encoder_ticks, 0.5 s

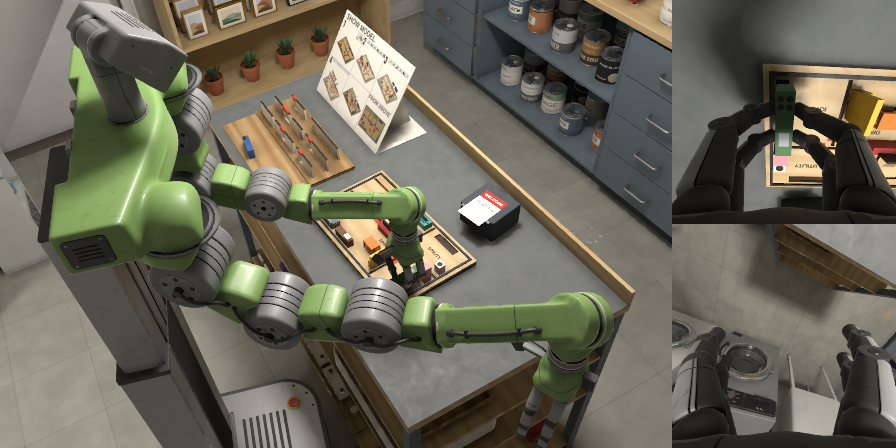R joints 26 52 36 21 127 139 60, 624 -467 298, 0 0 -100, 76 64 0, 126, tips 18 -74 147, 18 74 147, -18 74 147, -18 -74 147. L joints -21 -6 70 28 38 -115 -11, 506 38 79, -2 1 -100, -34 94 1, 15, tips 18 16 146, 18 -15 146, -18 -15 146, -18 15 146. Torso joints 795. Base. Camera 244 -926 1353, 8 68 -73, 97 -21 -10
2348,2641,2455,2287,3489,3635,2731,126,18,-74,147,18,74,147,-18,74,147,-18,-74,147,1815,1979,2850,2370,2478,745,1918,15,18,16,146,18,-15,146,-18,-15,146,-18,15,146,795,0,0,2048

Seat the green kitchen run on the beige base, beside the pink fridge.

2349,2641,2454,2286,3489,3635,2730,126,18,-74,147,18,74,147,-18,74,147,-18,-74,147,1811,1990,2811,2373,2457,789,1895,0,18,4,141,18,2,139,-18,3,138,-18,-3,138,795,0,0,2048
